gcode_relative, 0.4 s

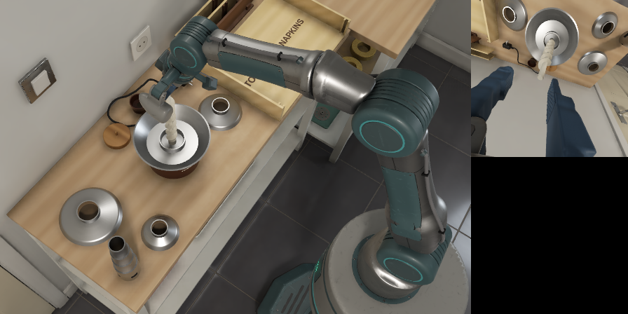R 672 -8 360, 37 -1 -93, 2 100 0, 62. Base. Camera 242 504 1329, 19 -42 -89, -86 -51 6

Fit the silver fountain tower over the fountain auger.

G91 G1 X-27.6 Y63.8 Z-1.4 A-0.1 B0.5 C7.5 S61.5
